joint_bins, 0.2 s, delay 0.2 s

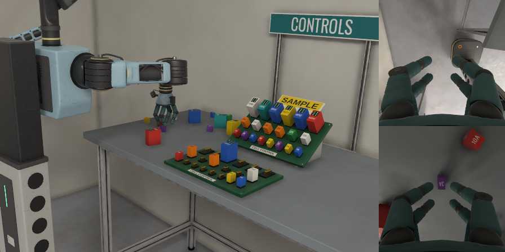R joints 88 25 -98 79 90 -81 55, 533 -98 50, 1 0 -100, 100 -2 1, 28, tips 18 -22 131, 19 22 131, -19 22 131, -19 -22 131. L joints 114 101 -88 132 -75 112 -56, 299 378 221, 0 0 -100, 0 -100 0, 34, tips 19 25 131, 19 -25 131, -19 -25 131, -19 25 131. Torso joints 703. Base. Camera -735 -1256 541, 75 60 -28, 63 -77 2

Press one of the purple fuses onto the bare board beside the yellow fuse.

125 128 127 127 126 131 127 48 128 133 128 128 123 128 128 124 128 128 132 128 128 128 128 128 128 128 128 79 128 128 128 128 128 128 128 128 128 128 128 128 128 128 128 128
